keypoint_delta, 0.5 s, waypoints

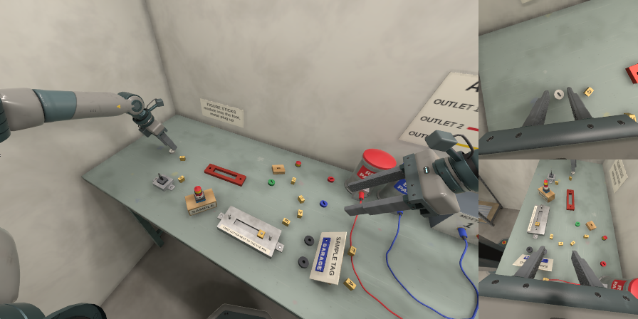R 285 384 257, -50 82 28, 49 0 87, 69. L -322 540 652, 21 94 28, 79 0 -62, 46. Base. Head 8 44. Camera 1436, 0 70 72, 100 0 0

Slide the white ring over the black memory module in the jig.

R500500500 L499530500501501500501501500 B500500500 E501500
